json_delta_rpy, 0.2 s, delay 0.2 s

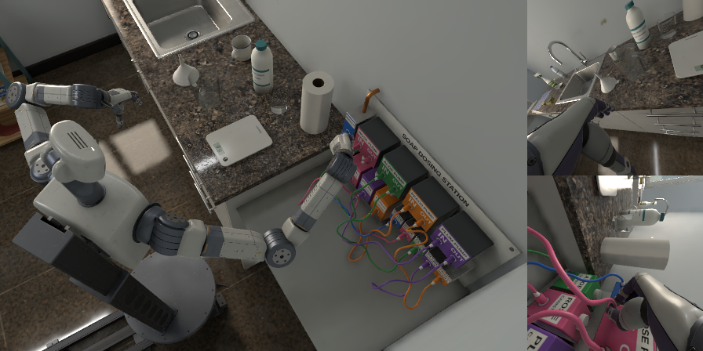R 639 -564 223, 64 -41 -65, 54 84 -1, 0, tips 19 41 123, 17 50 124, 7 43 65, -10 41 58, -21 40 53. L 399 200 272, 0 0 -100, -100 0 0, 96, tips 15 12 123, 21 -106 124, 4 -106 125, -13 -107 122, -28 -104 102. Base. Camera -152 -688 1375, 42 26 -87, 47 -88 -4

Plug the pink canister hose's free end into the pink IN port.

{"right": {"middle": {"middle_x": 0.0, "middle_y": 1.0, "middle_z": -0.7}, "ring": {"ring_x": -0.9, "ring_y": 0.9, "ring_z": -1.8}}, "base": {"forward": 0.3, "left": -0.2, "turn_left": 0.0}}
